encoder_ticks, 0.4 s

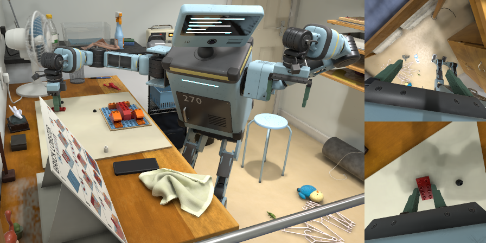R joints 121 87 -83 93 -89 100 -115, 420 -578 28, -1 0 -100, -85 -53 1, 31. L joints 37 121 22 116 131 -100 34, 333 384 227, 0 0 -100, 0 -100 0, 110. Torso joints 379. Base. Camera 1498 499 645, -83 -36 -42, -41 91 5
3430,3037,1105,3111,1032,3185,734,31,2468,3424,2295,3369,3542,911,2432,110,379,0,0,2048

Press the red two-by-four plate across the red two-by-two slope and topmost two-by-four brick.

3430,3037,1106,3111,1032,3185,734,0,2468,3424,2295,3368,3542,911,2432,110,379,0,0,2048
